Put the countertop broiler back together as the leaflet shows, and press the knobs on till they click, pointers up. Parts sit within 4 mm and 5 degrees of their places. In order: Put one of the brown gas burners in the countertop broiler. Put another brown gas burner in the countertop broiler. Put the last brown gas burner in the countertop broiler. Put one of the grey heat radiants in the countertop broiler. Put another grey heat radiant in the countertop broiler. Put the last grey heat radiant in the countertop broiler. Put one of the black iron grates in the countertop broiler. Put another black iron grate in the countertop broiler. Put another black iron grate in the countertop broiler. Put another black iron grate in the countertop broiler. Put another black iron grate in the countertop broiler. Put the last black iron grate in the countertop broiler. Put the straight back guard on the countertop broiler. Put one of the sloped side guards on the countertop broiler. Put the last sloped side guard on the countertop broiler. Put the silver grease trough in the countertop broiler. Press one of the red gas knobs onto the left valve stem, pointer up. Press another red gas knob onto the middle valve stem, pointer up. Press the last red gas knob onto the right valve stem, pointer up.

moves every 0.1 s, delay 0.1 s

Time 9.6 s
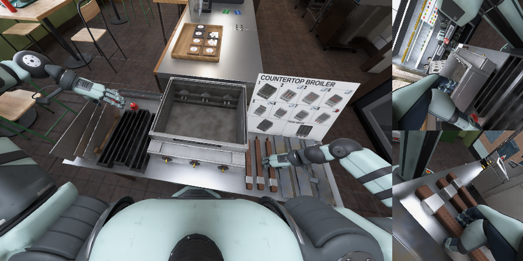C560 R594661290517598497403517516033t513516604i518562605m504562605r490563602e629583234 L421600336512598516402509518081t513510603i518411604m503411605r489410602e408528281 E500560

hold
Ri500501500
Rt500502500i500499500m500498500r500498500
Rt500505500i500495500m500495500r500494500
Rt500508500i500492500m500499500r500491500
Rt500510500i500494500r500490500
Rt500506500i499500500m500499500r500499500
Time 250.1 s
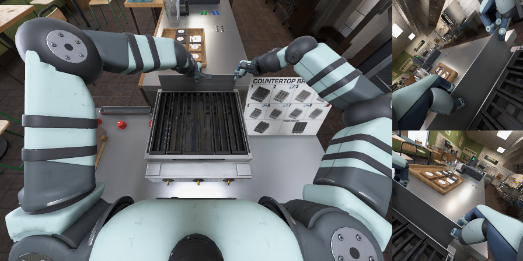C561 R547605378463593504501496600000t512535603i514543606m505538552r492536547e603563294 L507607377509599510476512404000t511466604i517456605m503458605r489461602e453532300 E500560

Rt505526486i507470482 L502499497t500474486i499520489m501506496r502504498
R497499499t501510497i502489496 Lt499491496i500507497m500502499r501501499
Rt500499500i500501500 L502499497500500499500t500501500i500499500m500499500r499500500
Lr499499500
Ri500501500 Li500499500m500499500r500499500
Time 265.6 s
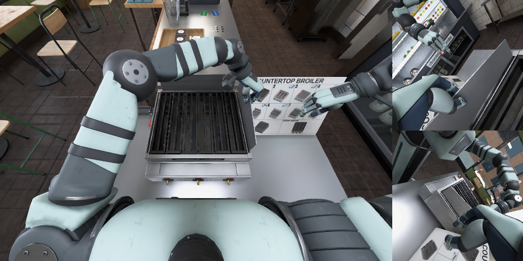C560 R596590316500600509400500500012t513522604i513557606m505537563r492534555e621543254 L555600338505600495403506523000t513465604i518456605m504458604r490460602e472543303 E500560

L499500499500500499500
L498504499500499499500
L498506499
L498507499
L499507498499500499500
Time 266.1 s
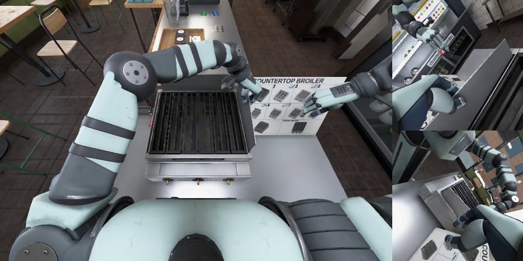C560 R596590316500600509400500500012t513522604i513557606m505537563r492534555e621543254 L555603338506600495403507522000t513465604i518456605m504458604r490460602e472544303 E500560

L499507498498500500500
L499508499498500500500
L498511499498500500500
L498513500
L497512502
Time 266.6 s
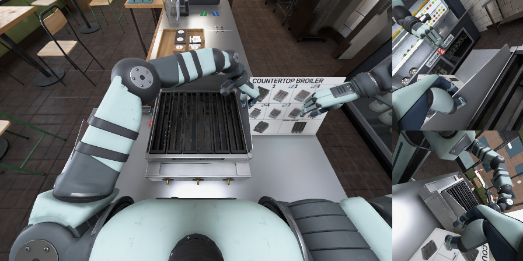C560 R596590317500600509400500500012t513522604i513557606m505537563r492534555e621544254 L555608338506599492403508523000t513465604i518456605m504458604r490460602e472548305 E500560

L497513502
hold
Lt506465477i498520489r501505497
hold
L498497498
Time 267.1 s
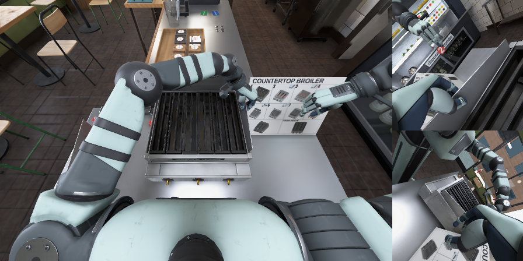C560 R596591317500600509400500500012t513522604i513557606m505537563r492534555e621543254 L555611338506599491403508522000t514465604i518456605m504458604r490460602e473550305 E500560

L498490498
L499482498
L499476498
L498475498
L498476498
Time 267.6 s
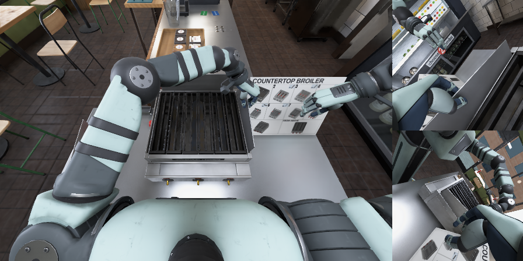C560 R596590316500600509400500500012t513522604i513557606m505537563r492534555e621543253 L555605338506599491403507522000t515465604i518456605m504458604r490460602e472547304 E500560

L499478498
L499484499t503465477i498521488r500503498
L499491499
hold
L498497498
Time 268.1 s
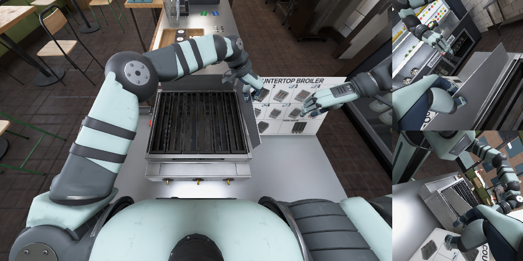C560 R596590316500600509400500500012t513522604i513557606m505537563r492534555e621543254 L555598338506599491403507522000t515465604i517455605m504458604r490461601e472544303 E500560

hold
hold
L498498499499502499500
L498500499499503499500
L498501499498504500500t502466478i499523487m500509494r500501500
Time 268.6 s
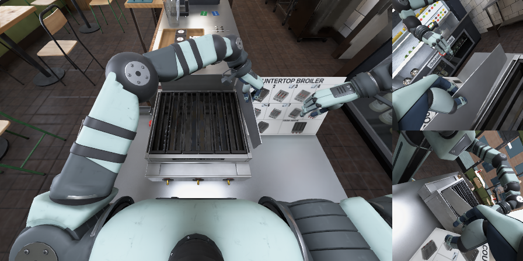C560 R596590316500600509400500500012t513522604i513557606m505537563r492534555e621543254 L555598338506599490403508524000t515464604i517455605m504458604r490461601e472545303 E500560

L498501499498504500500
L499500499499503500500
L498499499499503500500r501503499
L498498498
L498498498
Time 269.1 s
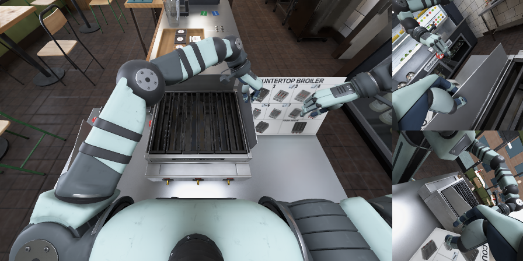C560 R596590316500600509400500500012t513522604i513557606m505537563r492534555e621543254 L554600339505599487405509529000t514465604i517455605m503458604r490461602e475548304 E500560

hold
hold
L499501497500501499500
L499504497501502498500
L498506497
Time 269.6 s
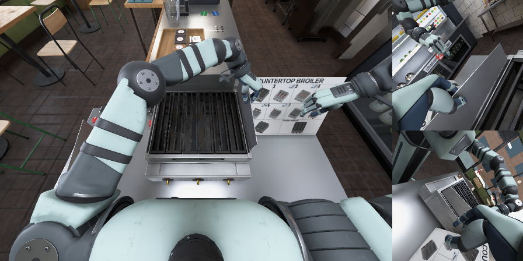C560 R596590316500600509400500500012t513522604i513557606m505537563r492534555e621543254 L555601338506599487405510530000t514465604i517455605m503458604r490461602e475549304 E500560

L497507498
L498507498499500500500t501466478r500502499
L498507498498500500500
L499509498498500500500
L498511499498500500500
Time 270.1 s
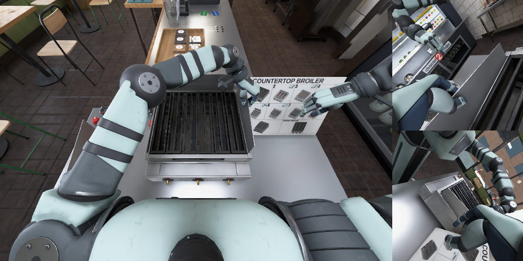C560 R596590316500600509400500500012t513522604i513557606m505537563r492534555e621543254 L554607338507599486406511531000t514465604i517455605m503458604r490461602e475552305 E500560

L498512498
L498511498
L499506498
hold
hold
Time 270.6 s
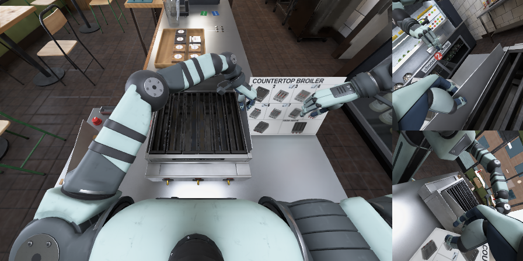C560 R596590316500600509400500500012t513522604i513557606m505537563r492534555e621544254 L555611338507599485406511531000t514465604i517455605m503458604r490461602e475555306 E500560

hold
L498500498t500473485i499518491m501507496r500501500
L498499498t499490497i500506498m501503499
Lt500501500i499500500m500499500r500499500
Li499500500
Lt500500499i500499499m500499499r500499500
Lt500500499r500499500
Lt500502500i500497500m500497500r500497500
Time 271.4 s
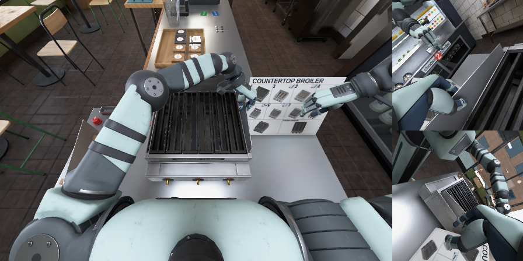C560 R596590317500600509400500500012t513522604i513557606m505537563r492534555e621544254 L554611338507599485406511531000t514467604i517453606m503457604r490460602e475555306 E500560

Lt499507500i500493500m500491501r500490501
Lt499510500i500490500m500488501r500487501
Lt499508500i501493500r500490500
Li501497500r500492499
hold
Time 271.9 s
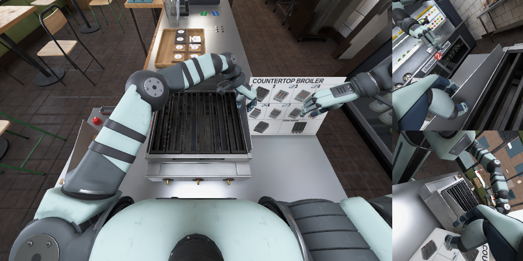C560 R596590317500600509400500500012t513522604i513557606m505537563r492534555e621544254 L554611338507599484406511531019t513476604i517443605m503445605r490448603e475555306 E500560

hold
L499488498
L498475498
L495461498500499500500
L490456497
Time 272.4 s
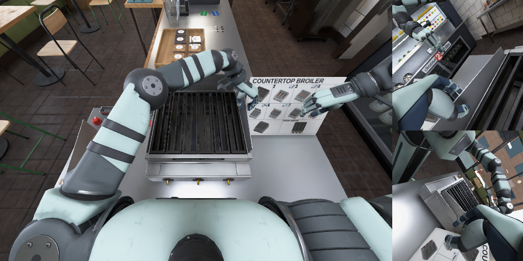C560 R596590317500600509400500500012t513522604i513557606m505537563r492534555e621543254 L554607338507599485406511531022t513478604i518443605m503444605r490443602e475553305 E500560

L472469494501499500500
L455487491501498500500e451473501
L444499489501497500500e442478501
L442504488
L443506488501498501500
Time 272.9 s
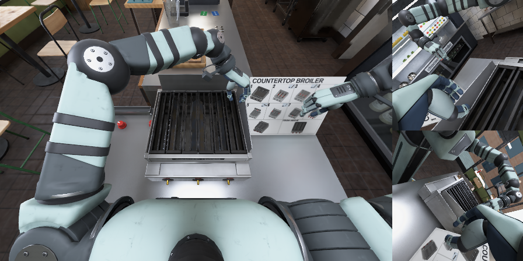C560 R596590317500600509400500500012t513522604i513557606m505537563r492534555e621543254 L538595335507599486405511528022t513478604i518443605m503444605r490443602e456539305 E500560

L445507487501498501500
L445507487501498501500
L445507488501498501500
L444507489501498501500
L444507489501498501500
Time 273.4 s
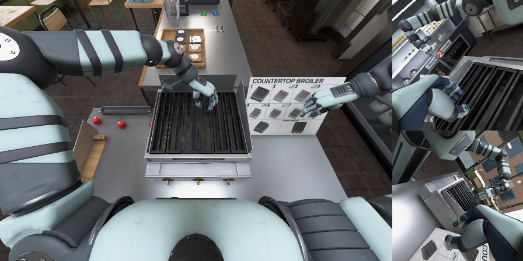C560 R597590317500600509400500500012t513522604i513557606m505537563r492534555e621544254 L509598330506599489403509524022t513478604i518443605m503444605r490443602e430533298 E500560

L444506488501497501500
L445506488e464500477
L444507488501498501500e466502475
L444507489501498502500e469502474
L445506489501498501500e472502473
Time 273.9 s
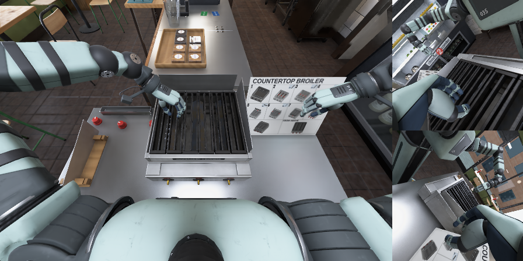C560 R597590317500600509400500500012t513522604i513557606m505537563r492534555e622543254 L477602324506599492402507520022t513478604i518443605m503444605r490443602e406531282 E500560

L444507489501498501500
L444507488501498501500
L444507488501497501500
L445507488501497501500
L444507489501498502500
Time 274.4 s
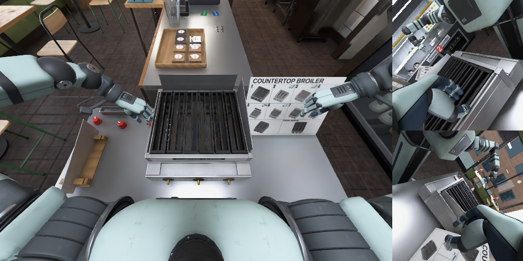C560 R597590317500600509400500500012t513522604i513557606m505537563r492534555e622543254 L451606320505600494401506516022t513478604i518443605m503444605r490443602e396532270 E500560

L445507489501498502500
L445506489501498502500
L444506489501498502500e495500487
L443506489501498502500
L444507489501497501500
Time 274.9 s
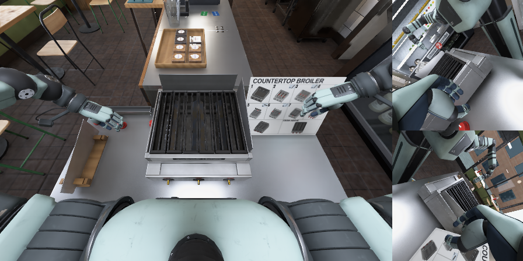C560 R597590317500600509400500500012t513522604i513557606m505537563r492534555e622543254 L422610315504600496401504512022t513478604i518443605m503444605r490443602e390533259 E500560

L445507489501497501500
L445507489501498502500
L445508489501498502500
L446513489501498502500
L450520490501497501500
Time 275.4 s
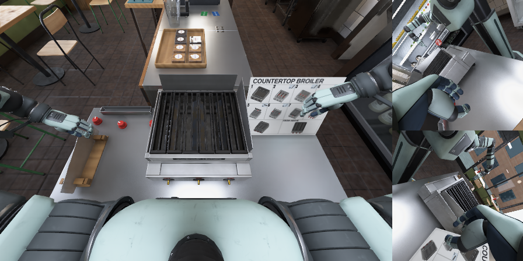C560 R597590317500600509400500500012t513522604i513557606m505537563r492534555e622543254 L389614310503600499400503506022t513478604i518443605m503444605r490443602e390534259 E500560

L456530493501497501500
L464538495501498502500
L473538497501498502500
L483530498
L491518498
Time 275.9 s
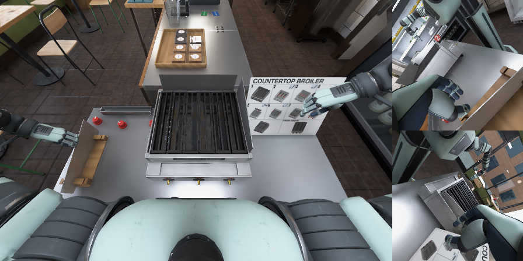C560 R597590317501600509400501500012t513522604i513557606m505537563r492534555e622543254 L370631307502600501400502502022t513478604i518443605m503444605r490443602e385548265 E500560

L497507499
hold
hold
hold
L500499499
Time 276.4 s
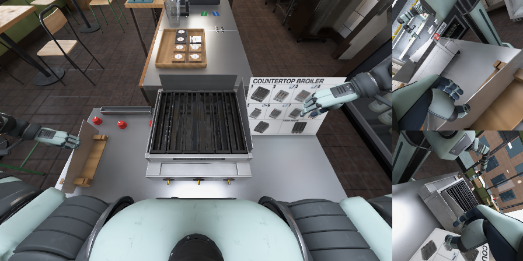C560 R597590317501600509400501500012t513522604i513557606m505537563r492534555e622543254 L369635307501600501400501502022t513478604i518443605m503444605r490443602e385549266 E500560

hold
hold
L501499499
L502499500
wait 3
L501507498
L501513498501499500500
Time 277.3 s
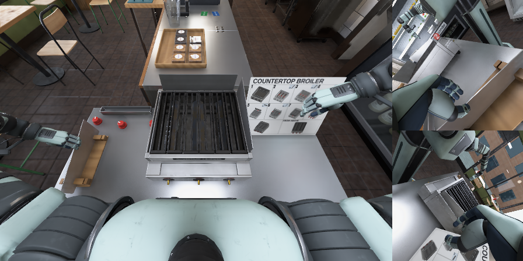C560 R597590317501600509400501500012t513522604i513557606m505537563r492534555e622543254 L369635308501600501400501502022t513478604i518443605m503444605r490443602e385549266 E500560

L501517498
L500517498
L500516499
L500513499
L501507499
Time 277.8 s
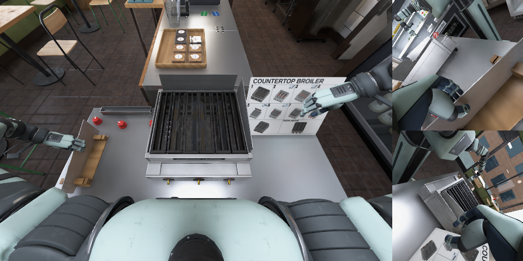C560 R597590317501600509400501500012t513522604i513557606m505537563r492534555e622543254 L369644308501600502400501501022t513478604i518443605m503444605r490443602e383555267 E500560

hold
hold
hold
L500500499t500498500i500503500m501503500r500503500
Lt500496500i500504500m501504500r500504500
Li500504500m500504500r500504500
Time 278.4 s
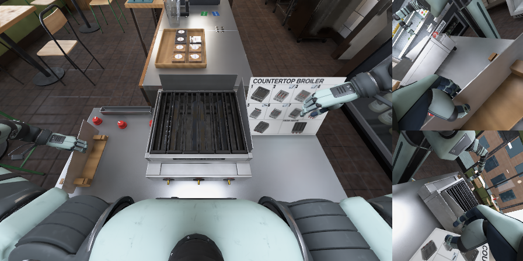C560 R597590317501600509400501500012t513522604i513557606m505537563r492534555e622543254 L369645308501600502400501501019t513477604i518445605m503445605r490445602e383556267 E500560

Li500504500m500504500r500504500
Lt500498500i500504500m500504500r500504500
Lt500498500i500504500m500504500r500504500
Lt500497500i500505500m500504500r500504500
Li500505500m500504500r500504500
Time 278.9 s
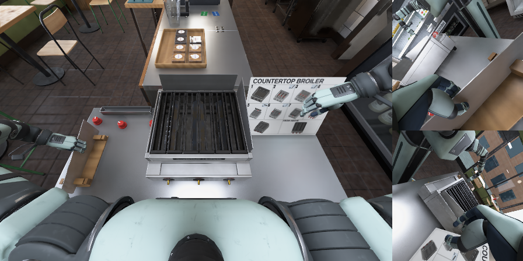C560 R597590317501600509400501500012t513522604i513557606m505537563r492534555e622543254 L369645308501600502400501501009t513473604i518451605m503451605r490451602e383556267 E500560

Lt500497500i500505500m500504500r500504500
L501500499t500497500i500505500m500504500r500504500
Lt500497501m500504501r500504500
Lt499500500m500501500
L500499499500501500500t501487495i499508496m500503498r500505500
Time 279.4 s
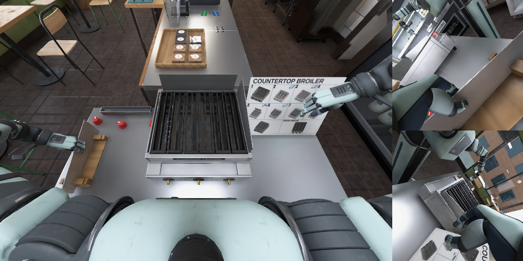C560 R597590317501600509400501500012t513522604i513557606m505537563r492534555e622543254 L369645308501600502400501501001t513470605i518457606m503457606r489456602e383556267 E500560

L500495499499504499500t503472486i498516492m501506495r501503498
L500491500498507498500t506464478i498520488m501510494r501506497
L501486500498511497500r501506497
L501481500498513496500i498522488r501505498
L501471501498511496500t505466479
